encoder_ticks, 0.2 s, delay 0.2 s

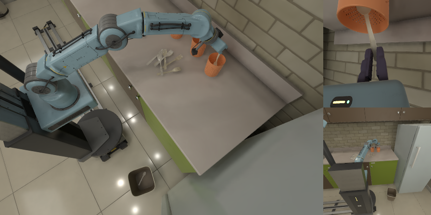R joints 22 60 -6 39 -7 46 -29, 813 -337 1055, 60 -29 -74, 22 95 -20, 9. Torso joints 523. Camera 273 -630 1619, 22 32 -92, 82 -58 -1
2298,2726,1982,2493,1967,2566,1720,9,523

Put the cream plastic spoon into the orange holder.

2298,2732,1987,2534,1980,2511,1737,0,523
